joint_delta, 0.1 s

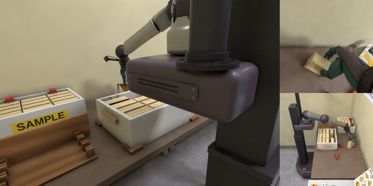R joints 44 80 56 78 63 -53 -85, 680 -181 894, 2 -2 -100, 74 -68 3, 46, tips 15 16 124, 23 77 125, 6 78 125, -10 41 66, -22 39 60. Torso joints 796. Base. Camera -186 383 1145, 75 -59 -31, -63 -78 -5

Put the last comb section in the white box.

R500500500500500500500494t500505500i500495500m500495500r500500500l500500500 B500500500
